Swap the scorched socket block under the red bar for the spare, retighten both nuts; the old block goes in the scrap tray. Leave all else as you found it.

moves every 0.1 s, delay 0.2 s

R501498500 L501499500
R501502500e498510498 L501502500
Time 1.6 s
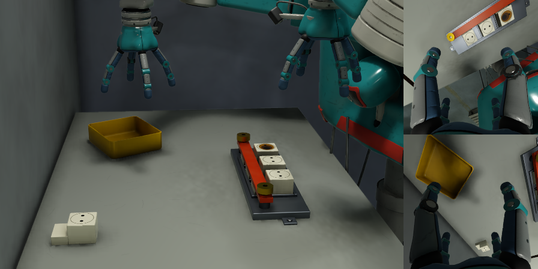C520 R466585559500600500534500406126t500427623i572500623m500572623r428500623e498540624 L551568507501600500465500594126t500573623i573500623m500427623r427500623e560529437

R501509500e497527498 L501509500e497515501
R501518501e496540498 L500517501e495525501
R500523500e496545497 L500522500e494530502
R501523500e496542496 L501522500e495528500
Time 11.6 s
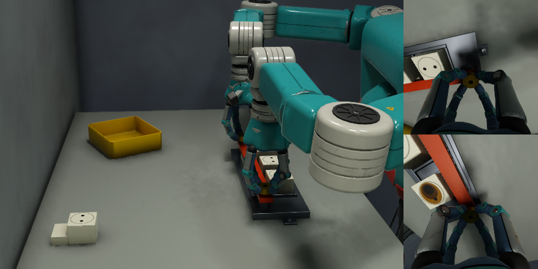C520 R522614564500600500444500583023t500482623i518500622m500518622r482500622e534561635 L527613497500600500574500433023t500518622i518500623m500482623r482500623e545567427

R501497500500441500500 L501498500501442500500
R500497500500441500500t500527482 L501497500500441500500i463500471
R500497500500441500500 L501497500500441500500
R501497500500441500500e500498500 L501498500501441500500e501495499
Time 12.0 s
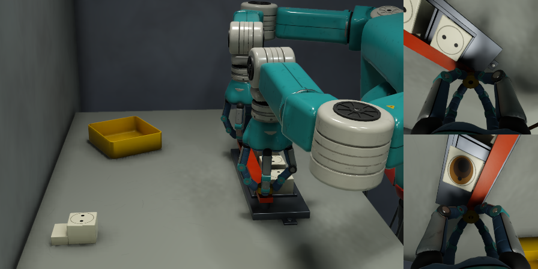C520 R522614564500600500401500510022t500483623i518500622m500518622r482500622e534563635 L527613497500600500599500513022t500518622i518500623m500482623r482500623e545566427

R501497500500441500500 L501498500501441500500
R501497500500441500500 L501497500501441500500
R501497500500440499500 L501497500501441500500
R501497500500441499500 L501498500500441500500
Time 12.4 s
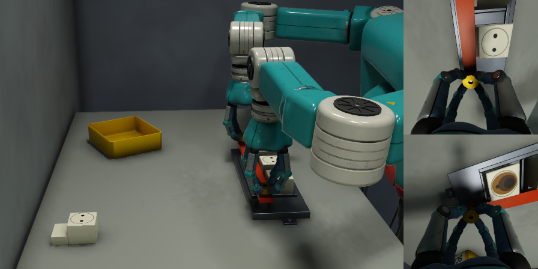C520 R522614564500600500422500437022t500483623i518500622m500518622r482500622e534562635 L527613497500600500561500579022t500518622i518500623m500482623r482500623e545565427

R501497500500441500500e500498500 L501498500500441500500
R501497500500441500500 L501497500501441500500
R501497500500441500500 L501497500501440501500
R501497500500441500500 L501498500500441500500
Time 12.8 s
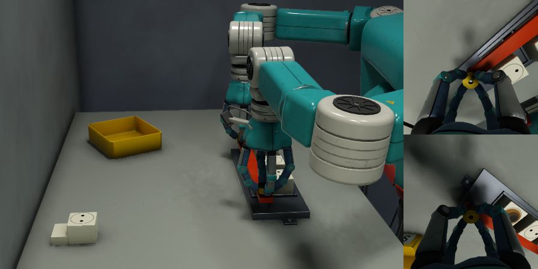C520 R522614564500600500501500400022t500483623i518500622m500518622r482500622e534563635 L527613497500600500477500597022t500518622i518500623m500482623r482500623e545565427

R501497500500441500500 L501498500500441500500e500496500
R501497500500441500500 L501497500501441501500
R501497500500440500500e500498500 L501497500501441501500
R501497500500441500500 L501498500500442500500
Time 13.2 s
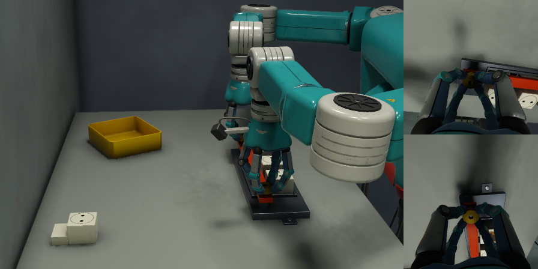C520 R522614564500600500585500447022t500483623i518500622m500518622r482500622e534564635 L527613497500600500405500532022t500518622i518500623m500482623r482500623e545564427

R501497500500441500500 L501497500500441500500
R501497500500441500500 L501497500501441500500
R501497500500441500500 L501498500501441500500
R501497500500441500500e500497500 L501497500500441500500e500495501
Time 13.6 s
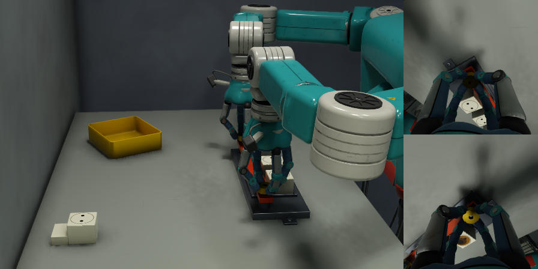C520 R522614563500600500597500522022t500483623i518500622m500518622r482500622e534564635 L527613497500600500410500457022t500518622i518500623m500482623r482500623e545563427

R501497500500441500500 L501497500500441500500
R501497500500445500500 L501498500500445500500
R501497500500466500500 L501498500500466500500
R501498500500488500500 L501498500500488500500
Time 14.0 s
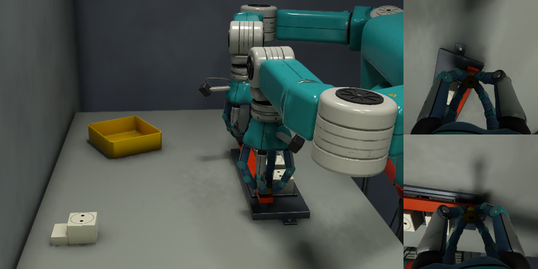C520 R522613563500600500536500593022t500483623i518500622m500518622r482500622e534564635 L527613497500600500486500401022t500518622i518500623m500482623r482500623e545562427

hold
hold
Rt500521487i471500481m500471481r528500481 Lt500481489i470499480m500530480r531499480
R501497500500502500500t500508496i489500495m500489495r511500495 L501498500500502501500t500493497i488500495m500512495r512500495
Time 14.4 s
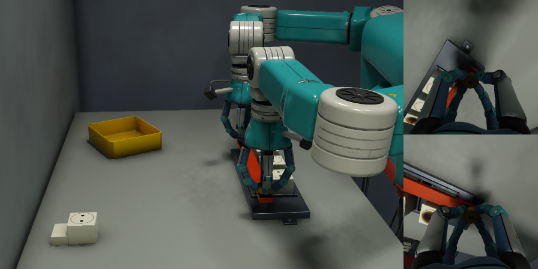C520 R522613563500600500525500597022t500483623i518500622m500518622r482500622e534564635 L527613497500600500496500400022t500518622i518500623m500482623r482500623e545562427

R501497500500509500500t500499500i501500500m500501500r499500500 L501498500500508501500t500501500i501500500m500499500r499500500
R501498500500518500500t500498500i502500500m500502500r498500500 L501499500500518500500t500502500i502500500m500498500r498500500
R500498500500533500500t500497500i502500500m500503500r497500500 L500499500499534500500t500503500i503500500m500497500r497500500
R500498500500548500500t500497500i503500500m500503500r497500500 L500499500499548500500t500503500i503500500m500497500r497500500
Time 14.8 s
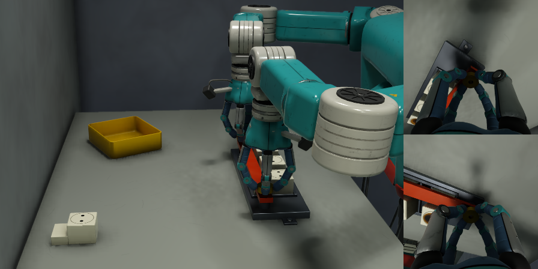C520 R522613563500600500535500594026t500481623i520500623m500520623r481500623e534564635 L527613497500600500487500401026t500520622i520500623m500480623r480500624e545562427

R501499500501554500500t500496500i504500500m500504500r496500500 L501499500499555500500
R501499500501556500500r496500500e500497500 L501499500500556500500t500500499i502500499e500499500
R501499500500556501500t500498500 L501499500500556500500t500501500i503500500m500497500r497500500
R501498500500556501500t500499500r499500500 L501498500499556500500
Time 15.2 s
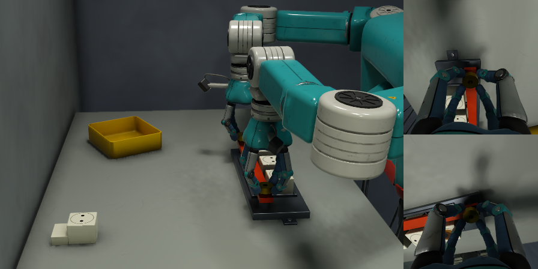C520 R522613563500600500588500548034t500476623i524500623m500524623r477500623e534564635 L527613497500600500425500434032t500523622i523500623m500477623r477500624e545563427

R501499500500556500500 L501498500499556501500t500502501
R501499500500556500500 L501499500500556500500t500502501
R501499500500555500500 L501499500500556500500
R501498500500556500500e500497499 L501499500500557500500
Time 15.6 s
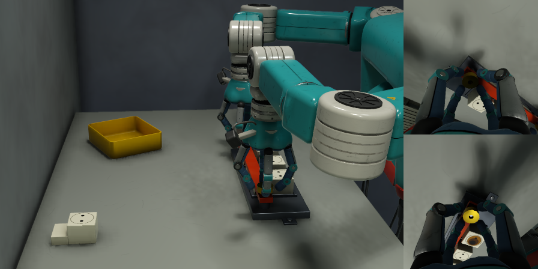C520 R522613564500600500590500456037t500475623i525500623m500525623r475500623e534564635 L527613497500600500403500523036t500524623i525500623m500475623r475500624e545564427

R501498500500556500500 L501498500499556501500
R501498500500555501500 L501498500499556501500
R501499500500555500500 L501499500500556500500
R501499500500556500500 L501499500500556500500
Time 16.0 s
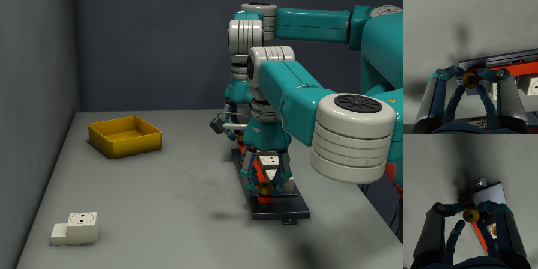C520 R522613563500600500527500404037t500475623i525500623m500525623r475500623e534563635 L527613497500600500454500589037t500525623i525500623m500475623r475500624e545565427

R501499500500557500500 L501499500499556500500e500499499
R501499500500556500500 L501498500499556500500
R501498501500556500500e500495499 L501498500500556500500
R501498500500556500500 L501499500500556500500
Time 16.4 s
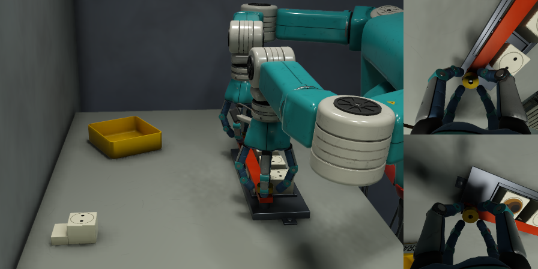C520 R522613563500600500445500416037t500475623i525500623m500525623r475500623e534563635 L527613497500600499536501593037t500525623i525500623m500475623r475500624e545565427

R501498500500555500500 L501499500500556500500
R501499500500552500500 L501499500499553500500
R500499500500533500500 L500498500499533500500
L500498500500512500500
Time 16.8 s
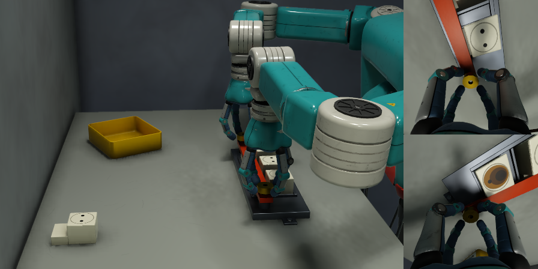C520 R522613564500600500403500474037t500475623i525500623m500525623r475500623e534562635 L527613497500600500589500545037t500525623i525500623m500475623r475500624e545566427

hold
R501498500500500501500
hold
hold
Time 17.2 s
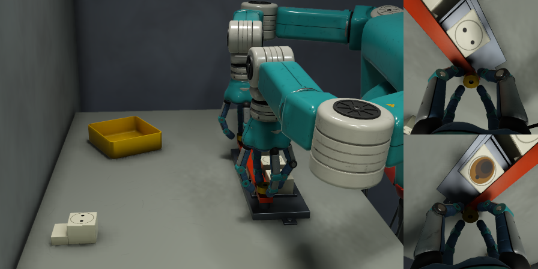C520 R522613564500600500400500493037t500475623i525500623m500525623r475500623e534562635 L527613497500600500597500526037t500525623i525500623m500475623r475500624e545566427

R501499500500498500500t500504500i496500500m500496500r504500500 L501499500500498501500t500496500i495500500m500505500r505500500
R501499500500496500500t500505500r505500500 L501499500500496501500t500495500m500506500r506500500
R501499500500493500500t500505500i495500500m500495500 L501499500500493500500t500495500i494500500m500506500r506500500
R501499500500488500500t500505500i495500500m500495500r505500500 L501498500500488500500t500495500i494500500m500506500r506500500
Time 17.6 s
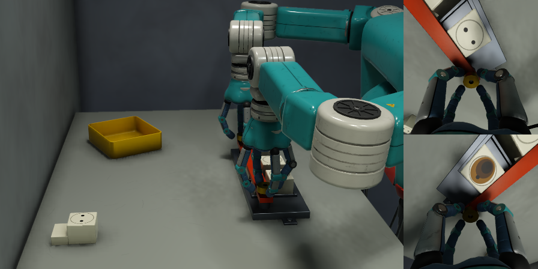C520 R522613564500600500400500490031t500478623i523500623m500523623r477500623e534562635 L527613497500600500596501529031t500522623i522500623m500478624r478500624e545566427

R501498500500474500500t500500499i495500500m500495500r505500500 L501498500500474500500t500499500i494500500m500506500
R501498500500460500500t500499500i499500500m500495500r503500500 L501499500501460500500t500497499i495500498m500505498r506500498
R501499500501451500500t500506498i493500497m500493497r507500497 L501499500501451500500t500491495i488500493m500513493r513500493e501496499
R501499500501446500500t500512496i485500493m500486493r514500493 L501499500500446500500t500486493i481500489m500519489r520500489
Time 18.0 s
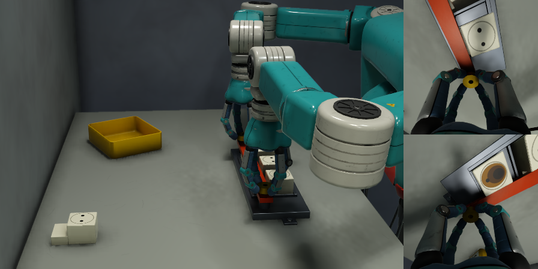C520 R522613564500600499408500462027t500479623i520500624m500520624r480500624e534562635 L527613497500600500583500556027t500521624i519500624m500481625r480500625e545566427

R501499500500444499500t500516493i480500489m500481489r520500489 L501498501500443500500t500486493i480500489m500520489r521500489
R501498500500443499500t500514493e500499500 L501498500501443500500r520500489
R501498500500443500500 L501498500501443500500
R501498500500443500500 L501498500501442500500
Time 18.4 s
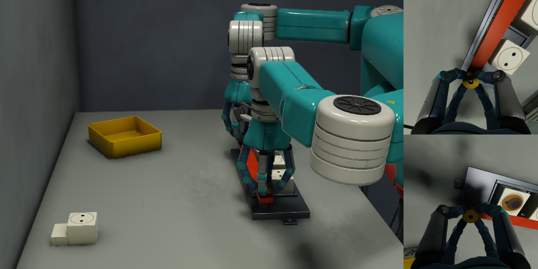C520 R522613564500600500464500407023t500481623i519500623m500518623r482500623e534563635 L527613497500600499516501599024t500519623i518500623m500482623r482500623e545565427

R501498500500443500500 L500498501500443500500
R501498500500443500500 L500498501500443500500
R501498500500443500500e500498501 L500498500500443501500e500495501
R501498500500443500500 L500498500501443501500
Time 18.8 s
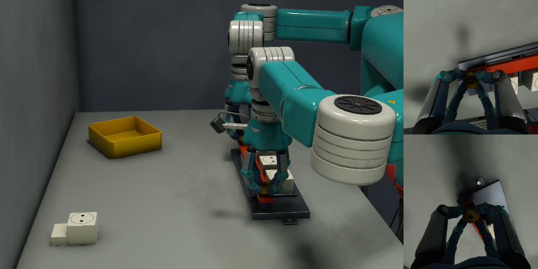C520 R522613564500600500548500412023t500481623i518500623m500518623r482500623e534563635 L527613497500600500435501576024t500519623i518500623m500482623r482500623e545565427

R501498500500443500500 L500498500501443500500
R500498500500443499500 L500498500501442500500
R500498500500443499500 L500498500500442500500
R501498500500443500500 L500498500500443500500
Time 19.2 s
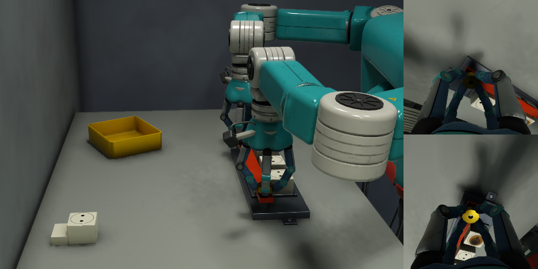C520 R522613564500600500600500490023t500482623i518500623m500518623r482500623e534564635 L527613497500600500401500489024t500519623i519500623m500482623r482500623e545563427

R501498500500443500500e500498501 L500498500500443500500e500495501
R501498500500443500500 L500498500500443500500
R501498500500443500500t500514493i481501490r518501490 L500498500501443500500
R500498500500446499500i481501490r518501490 L500498500501446500500
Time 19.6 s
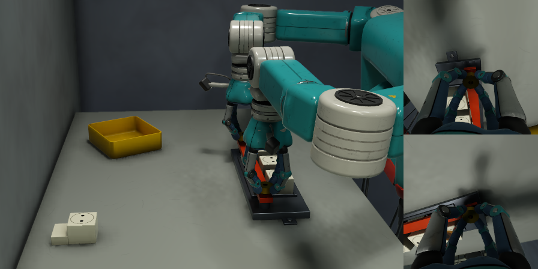C520 R522613564500600500579500561023t500482623i518500623m500518623r482500623e534564635 L527613497500600500435500424024t500519623i519500623m500482623r482500623e545563427

R500498500500467499500i481501490r518501490 L501498499500466500500
R501498500500489500500i482501491r518501491
Ri482501491r518501491
Ri482502491r518502491
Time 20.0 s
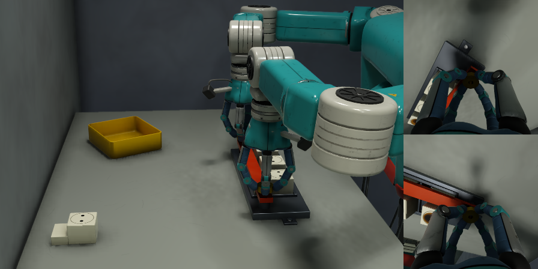C520 R522613564500600500529500596023t500482623i518500623m500518623r482500623e534564635 L527613497500600500492500400024t500519623i519500623m500482623r482500623e545562427

R501498500500500500500t500511495i486501493m500486493r514501493 Lt500490496i485500493m500515493r515500493
Rt500504498i495500498m500495498r505500498 Lt500497499i495500498m500505498r505500498
Rt500499500i501500500m500501500r499500500 Lt500501500i501500500m500499500r499500500
Rt500498500i502500500m500502500r498500500 L501498500t500502500i502500500m500498500r498500500
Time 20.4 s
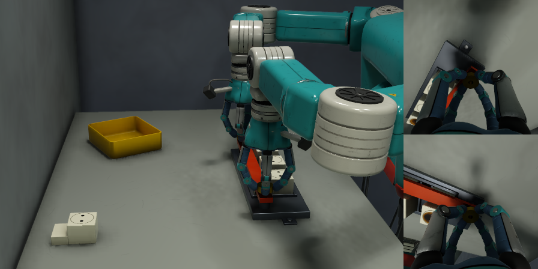C520 R522613564500600500529500596024t500481623i519500623m500519623r481500623e534564635 L527613497500600500492500400024t500519623i519500623m500482623r481500623e545562427

Rt500497500i503500500m500503500r497500500 Lt500503500i503500500m500497500r497500500
Rt500496500i504500500m500504500r496500500 Lt500504500i504500500m500497500r496500500
Rt500489500i511500500m500511500r489500500 Lt500512500i511500500m500488500r488500500
Rt500490500m500511500r489500500 Lt500510500i511500500
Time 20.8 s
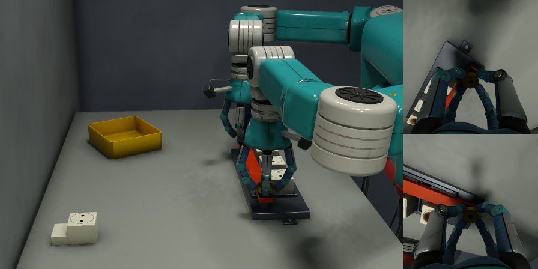C520 R522613564500600500529500596031t500478623i522500623m500522623r478500623e534564635 L527613497500600500492500400031t500523623i522500623m500478624r478500624e545562427

Ri508500500
Rt500497500
hold
hold
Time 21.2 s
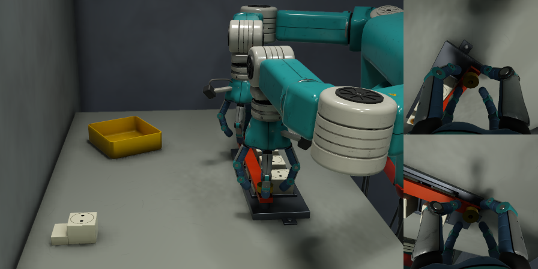C520 R522613564500600500529500596051t500468623i532500623m500532623r468500623e534564635 L527613497500600500491500400052t500533623i532500623m500468624r468500624e545562427

hold
hold
R501498500 L500497500
R501496500 L500495500
